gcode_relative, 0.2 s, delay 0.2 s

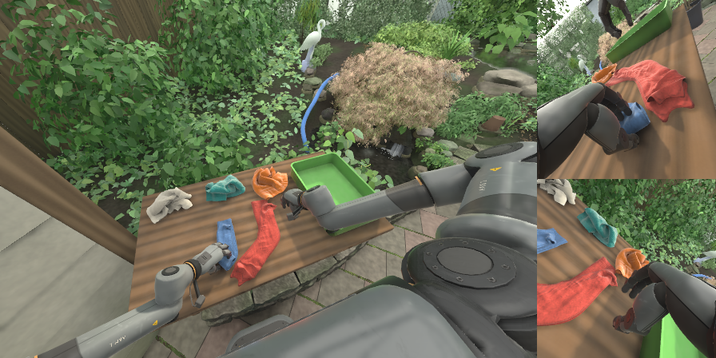R 469 -239 133, -1 0 -100, 100 9 -1, 45, tips 16 16 124, 26 77 125, 6 78 125, -15 78 121. L 407 64 23, 14 -16 -98, -59 78 -21, 35, tips 17 -21 124, 26 -73 124, 6 -73 124, -15 -71 121. Base. Camera 125 -27 746, 64 -23 -73, -33 -94 0

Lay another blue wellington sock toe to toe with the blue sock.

T1 G91 G1 X0.0 Y0.0 Z0.0 A0.0 B0.0 C0.0 S45.1
T2 G91 G1 X1.6 Y-2.2 Z0.9 A0.1 B0.1 C-0.1 S25.1
T2 M100 (thumb) 0.0 -0.9 0.0
T2 M100 (index) -0.2 1.6 0.0
T2 M100 (middle) 0.0 1.2 -0.1
T2 M100 (ring) 0.2 1.1 0.6
